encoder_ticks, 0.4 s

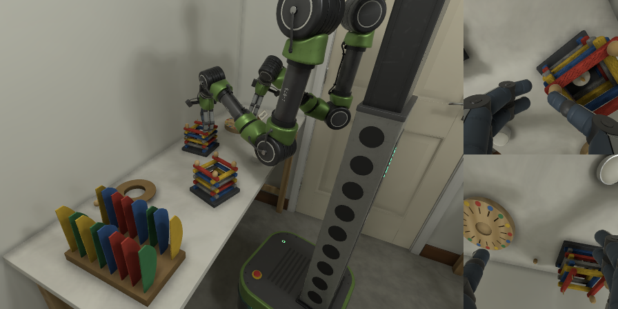R joints -39 -6 133 -55 -110 -101, 409 -96 973, 30 0 -95, -45 88 -14, 125, tips 0 -72 145, 12 71 146, -12 70 146. L joints -8 0 121 14 -82 161, 492 132 926, 2 -1 -100, 86 -51 2, 19, tips 0 17 144, 12 -19 147, -12 -19 146. Torso joints 635. Base. Camera -204 877 1381, 52 -70 -50, -78 -62 5
1603,1982,3558,1424,795,895,125,0,-72,145,12,71,146,-12,70,146,1954,2049,3428,2213,1110,3880,19,0,17,144,12,-19,147,-12,-19,146,635,0,0,2048

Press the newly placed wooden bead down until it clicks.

1605,1983,3559,1424,795,893,125,0,-72,145,12,70,146,-12,71,146,1951,2054,3422,2209,1099,3884,25,0,23,147,12,-20,147,-12,-20,146,634,0,0,2048
